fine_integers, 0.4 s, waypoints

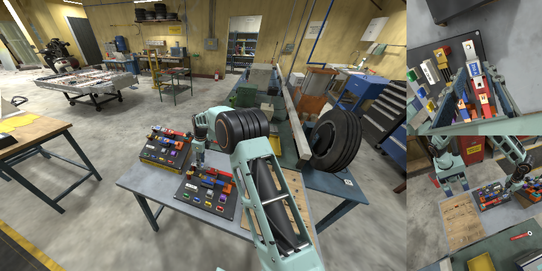R 504 386 94, 0 0 -100, 100 2 0, 40. Base. Camera 1 168 691, 75 30 -59, 37 -93 0
50413,38618,9363,21989,22412,33,4015,0,0,0

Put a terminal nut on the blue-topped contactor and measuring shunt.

47531,32914,13920,21617,22836,40,2916,-5,11,1
